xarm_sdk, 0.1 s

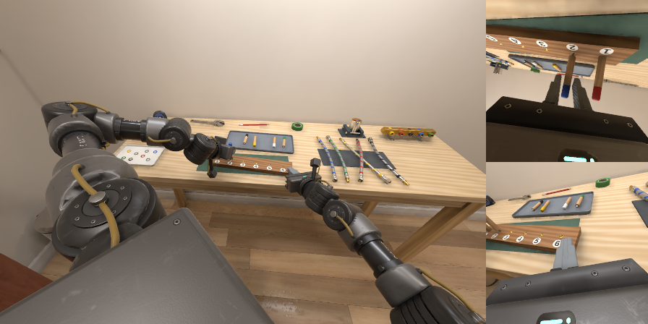R 593 354 33, 45 83 -33, 88 -47 0, 0. L 455 565 82, 76 33 -56, -40 92 0, 23. Camera 103 64 535, 49 58 -65, 76 -64 0
right.set_servo_cartesian([592.6, 353.7, 33.3, -179.5, -70.9, 61.3])
right.set_gripper_position(0)
left.set_servo_cartesian([455.1, 564.7, 81.7, -179.6, 55.9, -156.0])
left.set_gripper_position(176)

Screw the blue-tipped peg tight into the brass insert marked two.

right.set_servo_cartesian([593.7, 352.5, 26.2, -179.6, -69.8, 61.2])
left.set_servo_cartesian([458.5, 566.3, 80.2, -179.8, 49.6, -156.4])
